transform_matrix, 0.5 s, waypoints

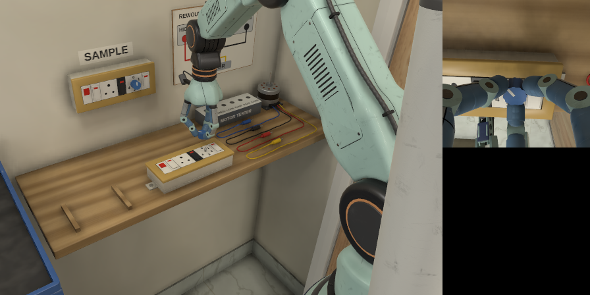R 495 -217 936, -1 4 -100, -68 -73 -2, 17, tips 0 -17 146, 13 8 146, -15 8 146. Base. Camera -56 456 1470, 49 -67 -56, -79 -61 5
matrix: 0.728 -0.685 -0.014 0.495 -0.684 -0.728 0.035 -0.217 -0.034 -0.016 -0.999 0.936; gripper: 0.017; thumb: 0.000 -0.017 0.146; index: 0.013 0.008 0.146; middle: -0.015 0.008 0.146
base: 0.000 0.000 0.000

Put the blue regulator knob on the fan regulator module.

matrix: 0.431 -0.902 0.008 0.481 -0.901 -0.431 0.044 -0.208 -0.036 -0.027 -0.999 0.937; gripper: 0.002; thumb: 0.000 -0.008 0.142; index: 0.003 0.003 0.141; middle: -0.005 0.001 0.141
